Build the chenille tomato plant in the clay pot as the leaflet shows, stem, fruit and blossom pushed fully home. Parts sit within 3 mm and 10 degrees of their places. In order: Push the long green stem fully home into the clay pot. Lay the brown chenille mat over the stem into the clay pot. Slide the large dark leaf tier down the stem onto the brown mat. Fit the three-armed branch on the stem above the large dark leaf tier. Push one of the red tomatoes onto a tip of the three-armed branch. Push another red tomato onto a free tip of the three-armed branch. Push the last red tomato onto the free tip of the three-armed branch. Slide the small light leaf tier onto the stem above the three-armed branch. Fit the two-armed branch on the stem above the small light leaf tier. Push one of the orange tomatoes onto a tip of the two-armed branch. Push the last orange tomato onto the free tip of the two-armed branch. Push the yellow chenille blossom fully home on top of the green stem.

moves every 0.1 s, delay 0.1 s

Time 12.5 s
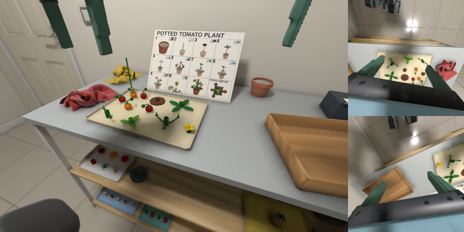C536 R550514290499600500414499550110e581495229 L458520320500600499413500550110e396490282 E530535

hold
R500497500 L500498500
R500492499e499494500 L499492499e500491497
R499484498e498486498 L499484499e500482495
R499478498e496479497 L500478499e501476494
R499475500e492477498 L500475499e502475495
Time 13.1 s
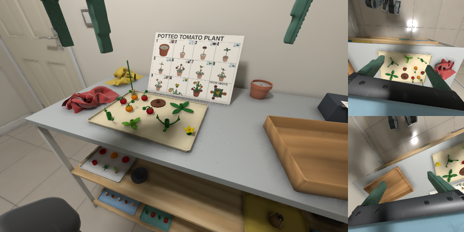C536 R550513291499600500414499550110e581496230 L458519320500600500413500550110e397491282 E530535

R500474501e491476497 L500474500500500500500e502475495
R500475500e493476497 L500475500e502476496
R500478500e496478497 L500478500e501477497
R500479500e496479498 L500479500e501477497
R500478501e495478498 L500478501e501478497
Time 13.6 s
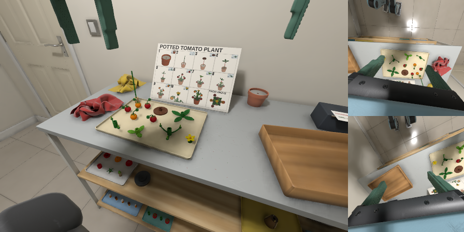C536 R552512294499600500414499550110e578496232 L460518323500600500413500550110e400490283 E530535

R500477500e494478498 L501477500e502477497
R500478500e495479498 L501478500e502478497
R501479500e495479498 L500479500e501478498
R501482501e498482499 L500482501e500480499
R501488502e502485499 L500488502e499482500
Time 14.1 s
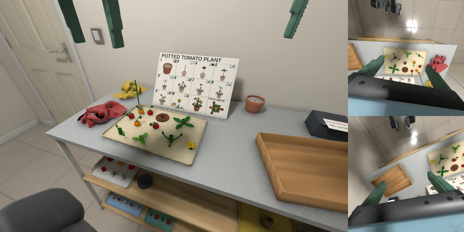C536 R553512297499600500414499550110e577496233 L462518326500600500413500550110e402490284 E530535

L501496502
R501500501
hold
hold
R499499499
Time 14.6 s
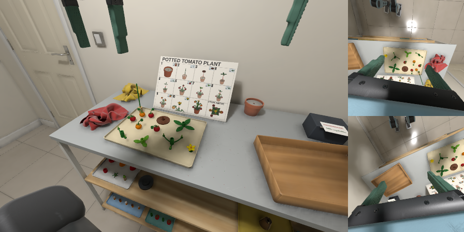C536 R554515298499600500414499550110e578496234 L462521328500600500413500550110e403489285 E530535

hold
B501499504
B502498510
B503497519
B505495527
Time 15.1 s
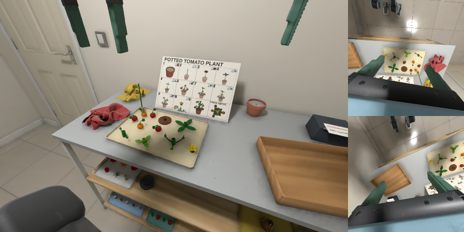C536 R554515298499600500414499550110e578496233 L462520328500600500413500550110e403489286 E530535

B507493535
B508492542
B510491549
B511490555
B512489561
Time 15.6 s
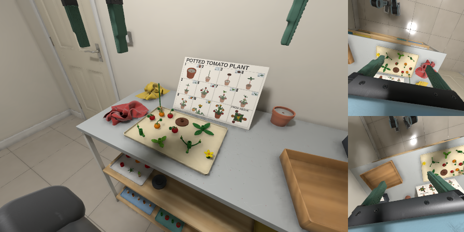C536 R554515298499600500414499550110e578496234 L462520328500600500413500550110e403489285 E530535

B513488566
B514487571
B515486575
B516486578
B516486581
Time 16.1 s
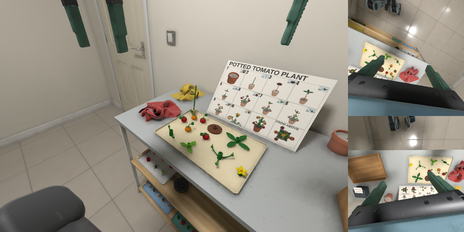C536 R554515298499600500414499550110e578496231 L462520328500600500413500550110e404489287 E530535

B516485583
B517485583
B517485583
B517486582
B516486580
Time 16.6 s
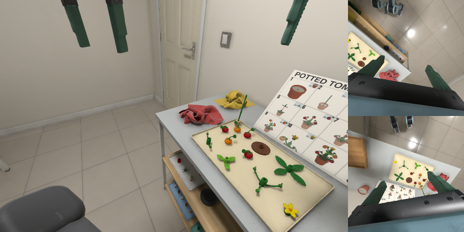C536 R554515298499600500414499550110e578496231 L462520328500600500413500550110e404489287 E530535

B515486578
B515486575
B514487571
B513488566
B512489561
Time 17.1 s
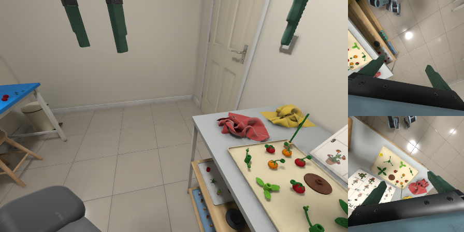C536 R554515298499600500414499550110e578496232 L462520328500600500413500550110e404489287 E530535

B511490554
B509491548
B508493541
B507494534
B505495526
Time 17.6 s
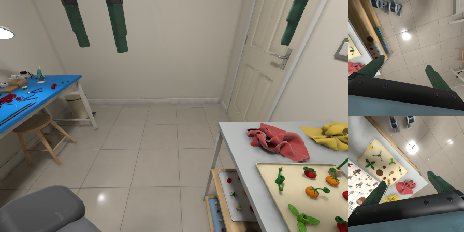C536 R554515298499600500414499550110e578496233 L462520328500600500413500550110e403489286 E530535

L500500500 B503496518
B502498510
hold
hold
hold
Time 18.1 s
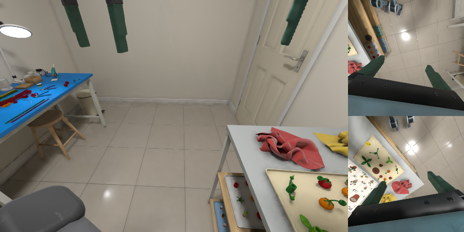C536 R554515298499600500414499550110e578496234 L462520327500600500413500550110e403489285 E530535

hold
E499500
E488500
E466499
E436497
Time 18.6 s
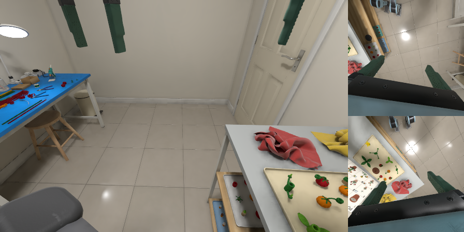C536 R552515300499600500412499548110e578496236 L460520327500600500412500548110e401489283 E529535

E405496
E378495
E357495
E344494
E339494
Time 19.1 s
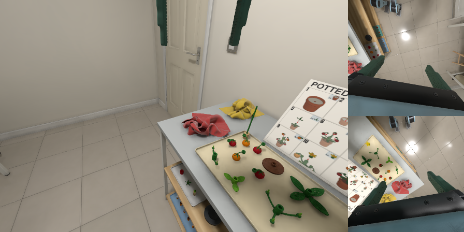C535 R502515316499600500400499492110e558497276 L410521287500600500400500492110e385490219 E496534

E342494
E354495
E374495
E401496
E433497
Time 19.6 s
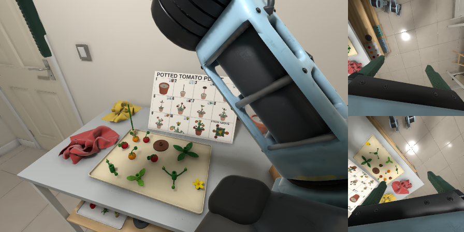C533 R436516289500600499436499423110e503498302 L392522204500600500436500423110e424491138 E450532

hold
hold
hold
hold
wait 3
R501502504500503499500
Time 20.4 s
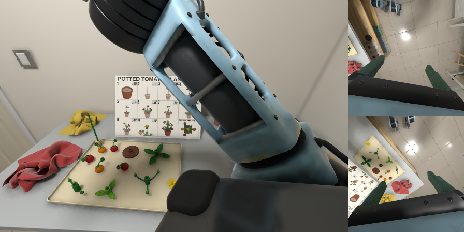C532 R426516277500600499450499413110e490498301 L397522185500600500450500413110e440491126 E440532

R503505508499508498500
R506510516498515497500
R508514522497522496500
R510517527495527496500
R511519529494530495500
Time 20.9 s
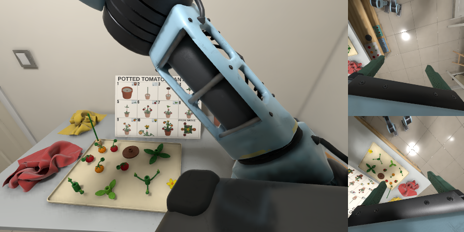C532 R428520283504600496433500426110e492500307 L397522185500600500450500413110e440491126 E440532

R511520531493531495500e518509531
R511520530493531497500
R511520530493531498500
R511520530493531498500
R510520530492531499500
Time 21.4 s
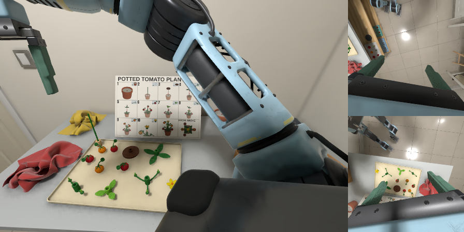C532 R434531299504598481403499475110e502505325 L397522185500600500450500413110e440491126 E440532

R510521530492531500500e531512527
R510521530492530501500e534512525
R510520530493531502500e534518526
R510520530493531503500e533526527
R510521530493531503500e534530525
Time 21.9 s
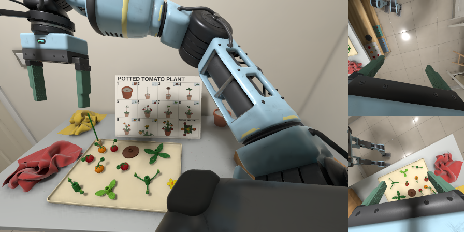C532 R439542316489594468406500533110e519513340 L397522185500600500450500413110e440491126 E440532

R510522530494531504500
R509521529494531505500e537526517
R510521529495530506500e537527514
R510522531496530506500
R510522530496531506500
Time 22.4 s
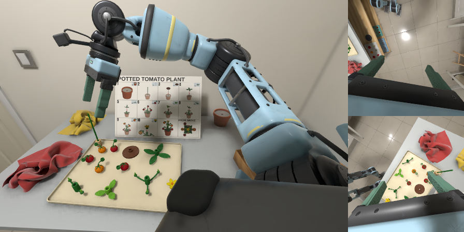C532 R444553332463588471439500580110e539528351 L397522185500600500450500413110e440491126 E440532

R509521529497531507500
R509522530498531508500
R510522529499530508500
R510521527499528507500
R508517524500524506500
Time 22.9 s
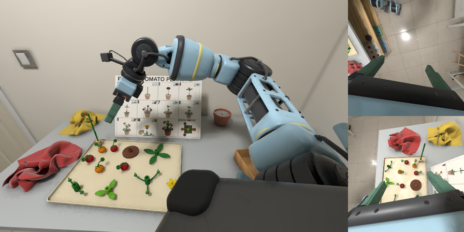C532 R450565349441581495493501600110e557539352 L397522185500600500450500413110e440491126 E440532

R505513517501518504500
R503508510501511502500
R501504505500505501500
hold
R500500500
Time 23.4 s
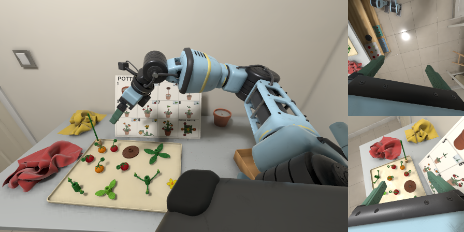C532 R452572357437577513522501598110e563543352 L397522185500600500450500413110e440491126 E440532

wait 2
R500499500
R497500501500500500481
R487510503500500501500e492494501
R475521506501500502463e483495503
R466528509501500503500
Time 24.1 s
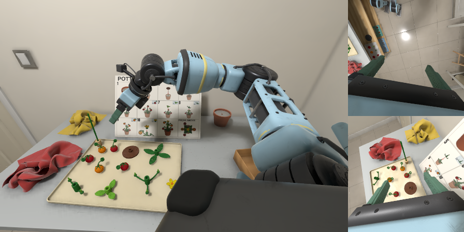C532 R448574358436576513522501598084e561542352 L397522185500600500450500413110e440491126 E440532

R462533509501500504467
R461535510501501504500
R462534509501501504483
R465531508501500503500e467506501
R470527507e470505499
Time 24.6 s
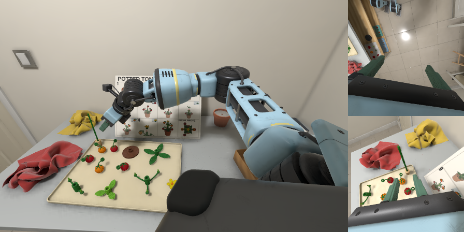C532 R428592362432572514522501598036e545544354 L397522185500600500450500413110e440491126 E440532

R479520505e478504499
R488513503500500501500e487504499
R495505502
R499502501
hold
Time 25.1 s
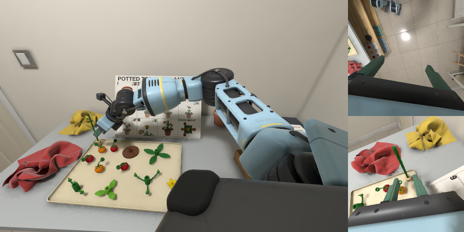C532 R420600364431571514522502598036e534545354 L397522185500600500450500413110e440491126 E440532

hold
R497502501
R493506502500500500495
R488511503
R485514503500501500496
R487512502
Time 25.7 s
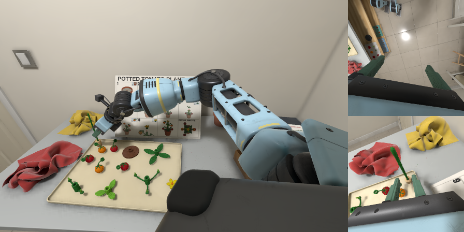C532 R418601365431571514522501598031e531547353 L397522185500600500450500413110e440491126 E440532

R492509502500500500500
R496504502
hold
hold
hold
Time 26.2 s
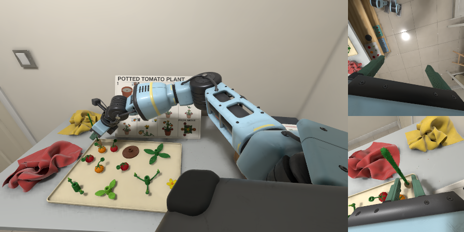C532 R413606366431571515522502597030e526548352 L397522185500600500450500413110e440491126 E440532

R500500499500500500470
hold
R500500500
hold
hold
hold
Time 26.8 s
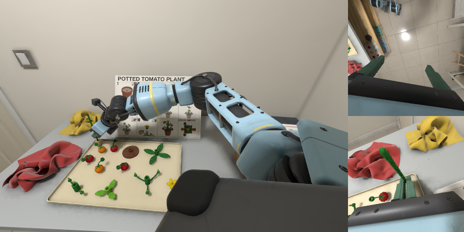C532 R413606366431570515522502597004e526548352 L397522185500600500450500413110e440491126 E440532

hold
hold
hold
hold
hold
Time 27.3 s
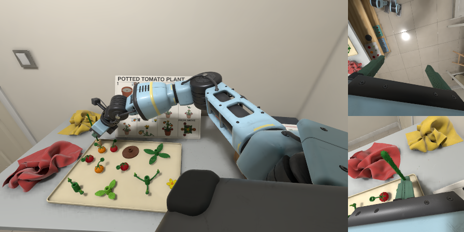C532 R413605366430570515522501597001e526548353 L397522185500600500450500413110e440491126 E440532

R500500500500500500500
hold
hold
hold
R500501500500500500531
hold
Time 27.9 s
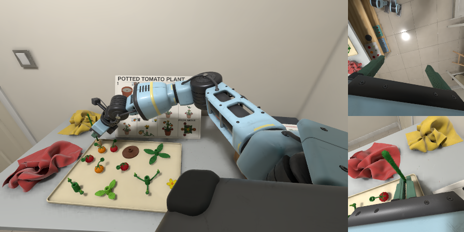C532 R413605366430570515522501597005e526548353 L397522185500600500450500413110e440491126 E440532

hold
R499499501
hold
hold
hold
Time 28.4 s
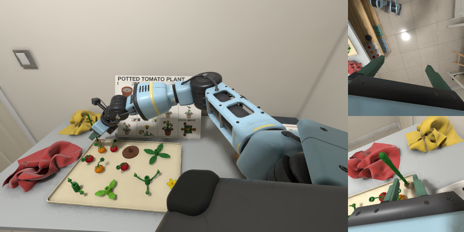C532 R413605366430570515522501597036e526548353 L397522185500600500450500413110e440491126 E440532

hold
R500500499500500500464
hold
hold
hold
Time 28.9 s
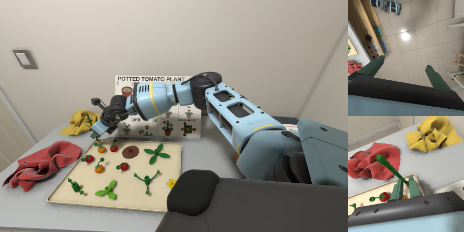C532 R413605366430570515522501597009e526548353 L397522185500600500450500413110e440491126 E440532

hold
hold
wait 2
R500494500
R500487500
R501477500
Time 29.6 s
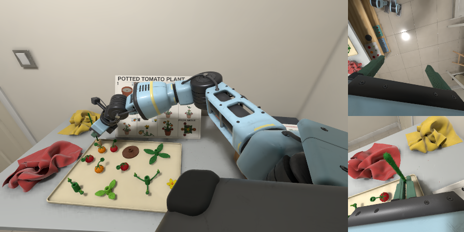C532 R413604366430570515522501597005e527548352 L397522185500600500450500413110e440491126 E440532

R505471500
R519474501
R535481502
R546487503e547497504 Le500500500
R551491503
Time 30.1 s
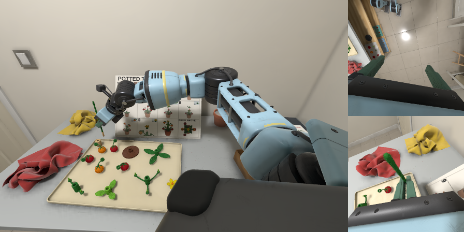C532 R424591367430570515522501597005e536544354 L397522185500600500450500413110e440491126 E440532

R553493503
R553495503
R553494503
R553493503
R554494503
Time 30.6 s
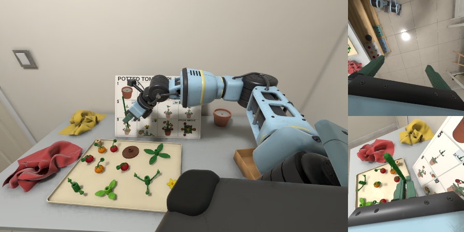C532 R452587368430570515522501597005e565548352 L397522185500600500450500413110e440491126 E440532

R554494503
R554493503
R553493504e540520475
R553494505e536522474
R552494505e532522473
